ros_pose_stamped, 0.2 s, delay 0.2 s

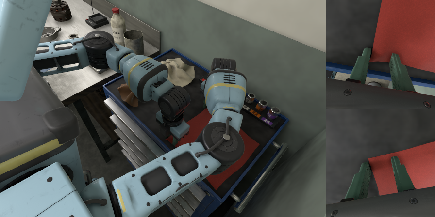R 606 -161 154, 0 -1 -100, 0 -100 1, 35. L 384 -153 154, 1 -1 -100, -1 -100 1, 32. Base. Camera 117 -381 761, 44 45 -78, 73 -69 1
right_pose: {position: {x: 0.6063, y: -0.1613, z: 0.1544}, orientation: {x: 1.000, y: -0.001, z: 0.000, w: 0.003}}
right_gripper: {position: 0.0352}
left_pose: {position: {x: 0.3844, y: -0.1528, z: 0.1543}, orientation: {x: 1.000, y: -0.007, z: 0.003, w: 0.003}}
left_gripper: {position: 0.0320}
base: {forward: 0.0000, left: 0.0000, turn_left: 0.000}

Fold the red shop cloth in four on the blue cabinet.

right_pose: {position: {x: 0.6063, y: -0.1613, z: 0.1513}, orientation: {x: 1.000, y: -0.001, z: 0.000, w: -0.001}}
right_gripper: {position: 0.0281}
left_pose: {position: {x: 0.3845, y: -0.1515, z: 0.1503}, orientation: {x: 1.000, y: -0.006, z: 0.003, w: -0.001}}
left_gripper: {position: 0.0286}
